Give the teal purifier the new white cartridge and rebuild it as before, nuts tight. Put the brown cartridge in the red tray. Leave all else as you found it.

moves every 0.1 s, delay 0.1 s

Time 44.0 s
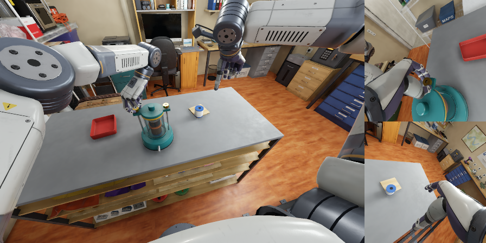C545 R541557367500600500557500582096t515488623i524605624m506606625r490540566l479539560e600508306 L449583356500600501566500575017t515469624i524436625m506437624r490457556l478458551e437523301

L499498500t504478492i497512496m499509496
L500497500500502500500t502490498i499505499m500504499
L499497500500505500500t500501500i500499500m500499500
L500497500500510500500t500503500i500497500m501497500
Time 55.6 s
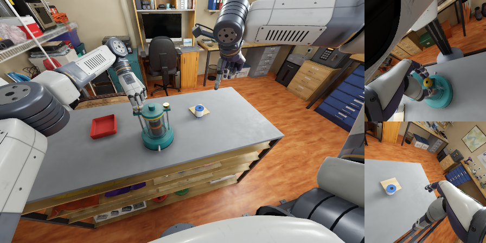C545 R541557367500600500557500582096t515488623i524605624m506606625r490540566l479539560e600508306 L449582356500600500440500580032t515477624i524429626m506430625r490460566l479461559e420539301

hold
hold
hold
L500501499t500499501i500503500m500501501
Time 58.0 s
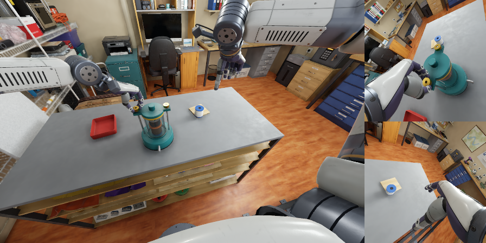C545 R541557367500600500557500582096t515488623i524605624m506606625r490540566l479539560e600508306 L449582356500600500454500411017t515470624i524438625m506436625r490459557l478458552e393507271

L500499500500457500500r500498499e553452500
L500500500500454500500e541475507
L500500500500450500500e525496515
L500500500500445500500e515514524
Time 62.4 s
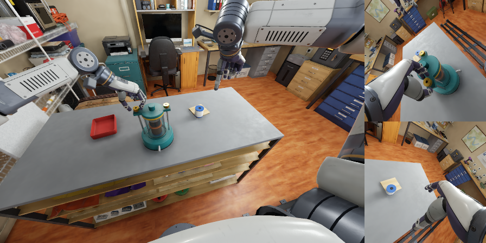C545 R541557367500600500557500582096t515488623i524605624m506606625r490540566l479539560e600508306 L449582356500600499402500482032t515477624i524430625m507430625r490460566l478461559e388544284

L501500501500562500500
L501500500500558500500e557498537
L501500500500545500500
L500500500500532501500
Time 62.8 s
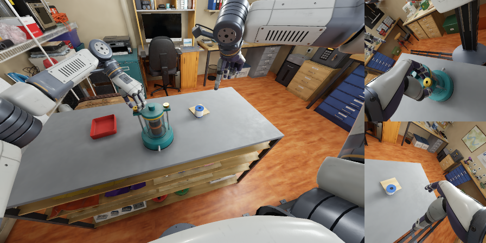C545 R541557367500600500557500582096t515488623i524605624m506606625r490540566l479539560e600508306 L449581356501600499415501552032t515477624i524430625m507430625r490460566l478461559e407545297

L499500500500524501500
L499500500500522501500e527492510
L500500500500522501500e526482506
L501500500501517501500
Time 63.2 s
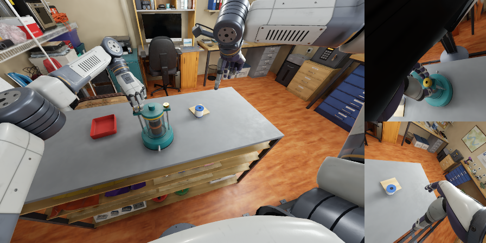C545 R541557367500600500557500582096t515488623i524605624m506606625r490540566l479539560e600508306 L449582356501600499435501576032t515477624i524430625m507430625r490460566l478461559e418542301

L500500500e510488503
hold
hold
hold
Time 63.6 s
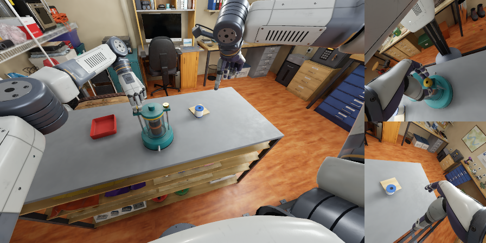C545 R541557367500600500557500582096t515488623i524605624m506606625r490540566l479539560e600508306 L449581356500600500441500581032t515477624i524430625m507430625r490460566l478461559e420539301

hold
Lt500498500i499502500m500503500
L501501500t500495500i499504500m500505500
L500502500500499500500i500504500m500505500
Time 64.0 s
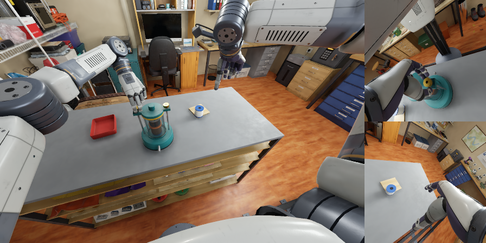C545 R541557367500600500557500582096t515488623i524605624m506606625r490540566l479539560e600508306 L449581356500600500441500581029t515475624i524431625m507432625r490460566l478461559e420539301

L500502500500498500500t500496500i500504500m500505500
L500501500500498500500t500496500i500504500m500505500
L500501500500497500500t500501500i500504500m500506500
L500500500500495500500i500505500m500500499
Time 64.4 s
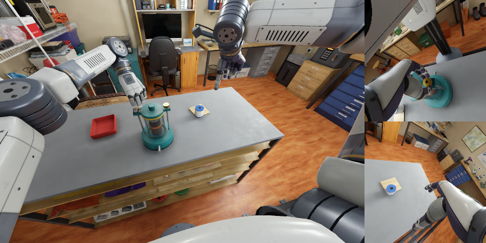C545 R541557367500600500557500582096t515488623i524605624m506606625r490540566l479539560e600508306 L449582356500600500439500579022t515473625i524436625m507437626r490460566l478461559e419539301

L500501500500490500500t501494499i500502500m499503499
L499501501500473500500t502482495i499505498m499507496r500500498l501500499
L499501501500455500500t502477493i498507497m499510496r500500497l501500497e450496478
L499500500500444500500t502478493i498509497m500510496
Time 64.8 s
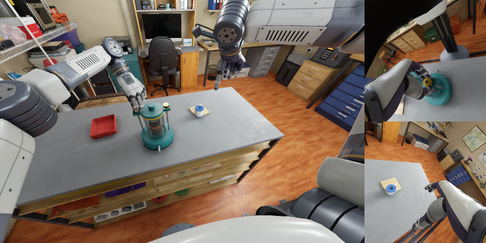C545 R541557367500600500557500582096t515488623i524605624m506606625r490540566l479539560e600508306 L449582356499600500417499556019t515471624i524436625m506438625r490460564l479461558e409539297

L499499499500440500500t502477492i498511496m500511495r500500497e441489462
L500499499500439499500t503475491i498513496m500513495r500500497l501500498
L500499499501440499500t504474490i498513495l501499498e456480459
L500499498501443499500r500500497l500499498
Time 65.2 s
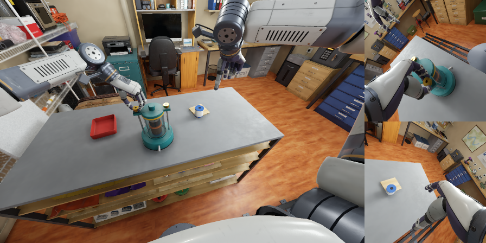C545 R541557367500600500557500582096t515488623i524605624m506606625r490540566l479539560e600508306 L449582356499600499402499480018t514470624i523437625m507438625r490460561l479460555e389534283

L500499498501446500500t504473490r500500497l500500498e483463469
L501499498500449500500
L502499499500453500500t504474490m499513494r500499498l500499498e509450482
L502499499501457500500
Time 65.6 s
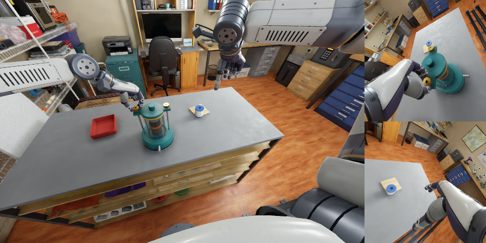C545 R541557367500600500557500582096t515488623i524605624m506606625r490540566l479539560e600508306 L449582356500600499436499423018t514470624i523437625m507438625r491460558l479460553e386519273

L502499499501458500500e534443492
L502499499500459501500r499499499l500499499
L502499499500458501500e545456501
L502500499500455501500e534477508
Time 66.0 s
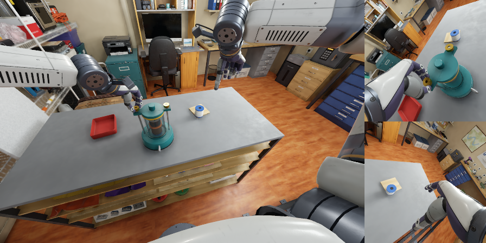C545 R541557367500600500557500582096t515488623i524605624m506606625r490540566l479539560e600508306 L449582356501600499485500401018t514470624i523437625m507438625r490459557l478458552e399500271

L502500500500450501500t505474490r500499499e522498517
L502499500500446501500e516515527
L502499501500442501500e525515531
L502499501500441501500e534514532
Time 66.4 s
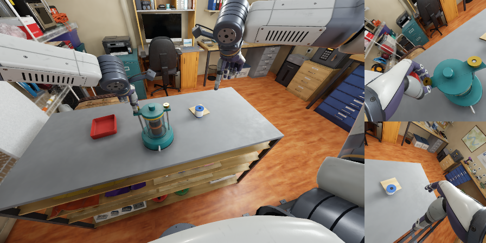C545 R541557367500600500557500582096t515488623i524605624m506606625r490540566l479539560e600508306 L449582356502600500551499414018t515470624i523436625m507438625r490458556l478458551e407503279

L503499501500440502500e532525536
L502499501500455502500e520528529
L501500501499477501500
hold
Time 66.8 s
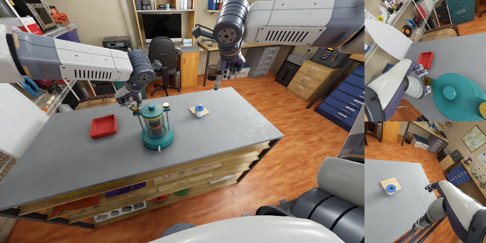C545 R541557367500600500557500582096t515488623i524605624m506606625r490540566l479539560e600508306 L449582356501600501590500457018t515470624i523436625m507438625r490458556l478458551e414510289

L501499501
L501499501500500501500
hold
hold
R493502500t500508501i500489501m500492500 L501494501
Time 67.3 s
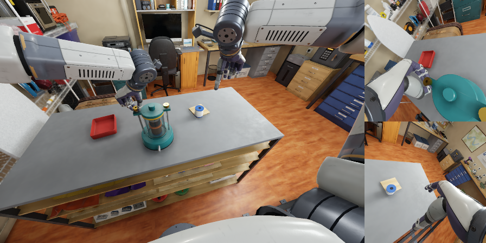C545 R541557367500600500557500582096t515488623i524605624m506606625r490540566l479539560e600508306 L449582356500600501591500458018t516470624i523436625m507438625r490458556l478458551e415510289

R486505499500501500500t500512501i500485501m500488500 L501488501
R476507499t500512501i500486500m500488500 L501480502
R470508499500502500500t500512500i500489500m500488500 L499477500
R465510498t500513500i500488500m500488500 L492485492500498500500
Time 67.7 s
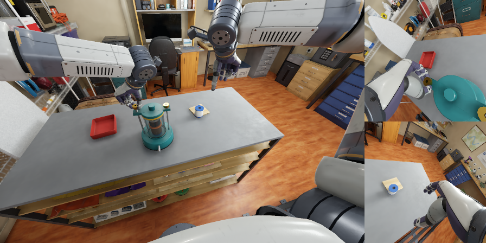C545 R535559367500600500558500582078t515500624i524590625m506594625r490540566l479539560e594506310 L449577356500600501591500458017t516470624i523436625m507438625r490458556l478458551e415508288

R462511497500502500500t500513500i500487500m500488500e467493514 L482499483500496500500t501474490i498514495m499512495r500499499
R459511497t500512500i500488500m500488500e464493514 L475517475500494500500
R456511497500502500500t500511500i500490500m500488500e461494514 L470529471500492500500
R456512497t500510500i500495500m500489500e460498514 L469537469500492500500
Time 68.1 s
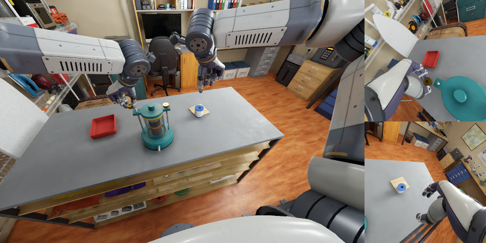C545 R520563366500600500560500580048t515515624i524575625m506580625r490540566l479539560e580504316 L443578349500600501593500463017t516470624i523436625m506439625r490457556l478458551e407508284

R457513497500502500500t500503500i500497500m500495500e459499513 L469539468499492500500
R458512498t500502500m500496500e459501511 L470539468499492500500
R458511497501502501500i500498500e459502510 L470538468499491500500t500474490
R458512497500502501500t501510498i499494499m500494498r500501498l500500498e460504508 L470538468500492500500
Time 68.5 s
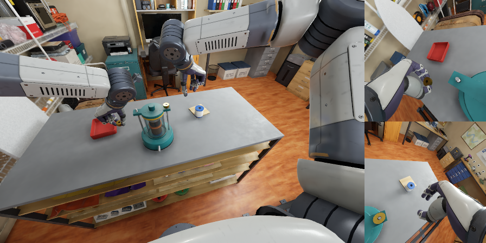C545 R504568365501600500561500579036t515521624i524571625m506571625r490540566l479539560e564504320 L431593337500600500596500474017t516470624i523436625m506439625r490457556l478458551e397513280

R459512497500502500500t500504499i500497499m500498499r500501500l501500500 L470538468500492500500e470525489
R463511498500502500500t500501500i500501500m500501500 L470539468500492500500e468532488
R466509498r500500501l500500501 L470538469500492500500e467538486
R473507498 L470537469500492500500e469536483
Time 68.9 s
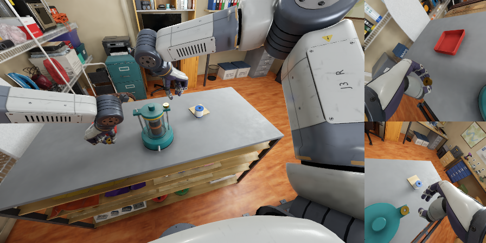C545 R489572364500600500564500577029t515525624i524569625m506569625r490541566l479539559e549506322 L419608325500600501599500484017t515469624i523436625m506438625r490457556l478458551e385523275

R479506498 L470537468499492501500e469540480
R489503499 L471537469499492501500e471537478
R495501500500501500500 L472535471500492500500e475538476
R500500500 L478528477500494500500e481529479
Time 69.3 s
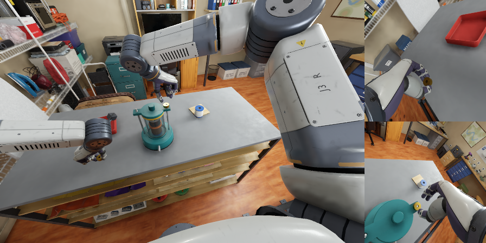C545 R482574364500600500564500577032t515524624i524570625m506570625r490540566l478539560e544508322 L408622313500600500600500495017t515469624i523436625m506438625r490457556l478458551e374538267

L484521483500495500500e487518484
L492511491
hold
hold
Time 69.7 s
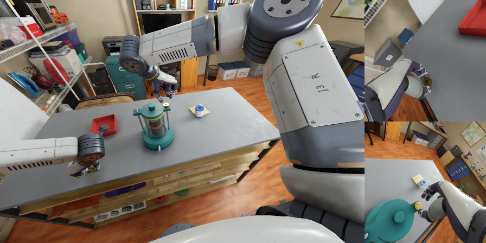C545 R482574363500600500565500576032t515524624i524570625m506570625r490540566l478539560e544508323 L402630307500600500600500500017t515469624i523436625m506438625r490457556l478458551e371543263

Lt500475491
hold
hold
R500510500500499500500 L499507500e499510499
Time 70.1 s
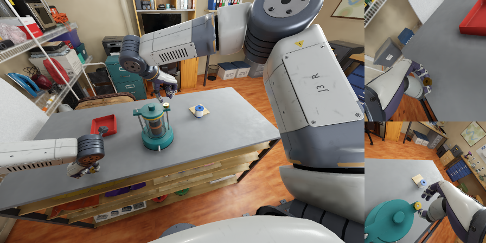C545 R482574363500600500565500576032t515524624i524570625m506570625r490540566l478539560e544508322 L402630307500600500600500500017t514470624i523436625m506438625r490457556l478458551e371543263

R500519500 L498514500e497517498
R500526500 L498518499e498518499
R499522500 L499514500
R500516499
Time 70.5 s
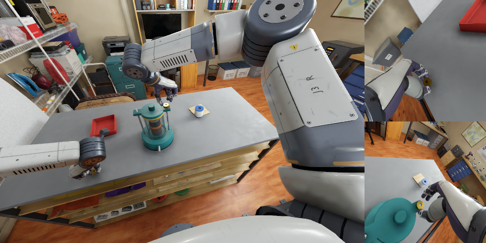C545 R481581364500600500564500577032t515524624i524570625m506570625r490540566l478539560e543512324 L402635307500600500600500500017t514470624i523437625m506438625r490457556l478458551e371549263

R500505500 L500502500
hold
hold
hold
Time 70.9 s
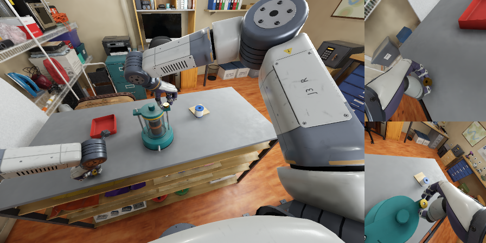C545 R481583363500600500564500577032t515524624i524570625m506570625r490540566l478539560e543512325 L402636307500600500600500500017t514470624i523437625m506438625r490457556l478458551e370549263

Rt500505500i500495500m500496500 Lt501487496i500507498m500506498
Lt500501500i500501500m500501500
R500499500500499500500m500496500 Lt500502500i500498500m500498500
R500499500500498500500t500504500i500495500m500496500 L500498500t500504500i499496500m500496500
R500500500501497500500t500499500i500495500m500496500 L500491500t500509499i500488500m500488499r500501502l500501501
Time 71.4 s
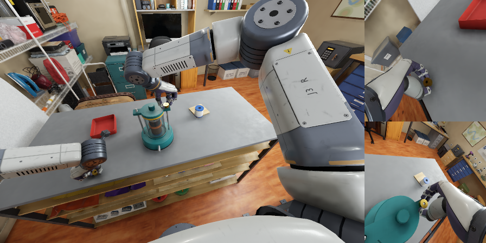C545 R481583363500600500563500577023t515528624i524565625m506566625r490540566l478539560e543512325 L402636307500600500600500500022t514473624i523435625m506437626r490457556l478458551e370548263

R500500500500497500500i500495500m500495500 L500481500t501509500i500488501m500488500r500503503l500500503
R500500499500495500500t500505499i500498499m500498499 L500469500t501506500i500494500m500492500r500502506l500501504
R500500499500491500500t501518495i499494497m500495497r500500497l500500498 L501463500r500501504l500501503
R500500499500475501500t502527491i498490496m500491495l501500497 L500465500i500502500r500500503l501502505e498482492
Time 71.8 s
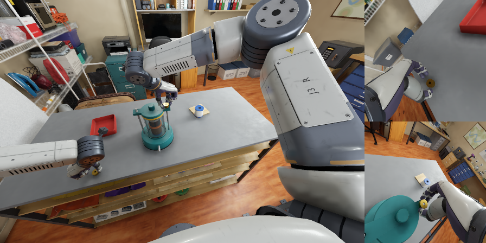C545 R481583363500600500559500581021t516528624i524563625m506564625r490540566l478539560e545511324 L402627307500600500600500500041t515481624i523425625m506425625r490460560l478459554e369544259

R500500500500458501500t502528490i498487496m500488495r500500497 L500472500r500500502
R501499500500446501500t502526490i498487496r500500497l501501497e552501501 L500484500r500500502l501501503
R501499500500443500500i498486496m499487495r500500497 Lr500500502l500500502
R501500500500443500500r500500497l500500498e553512499 L500500500r500500502
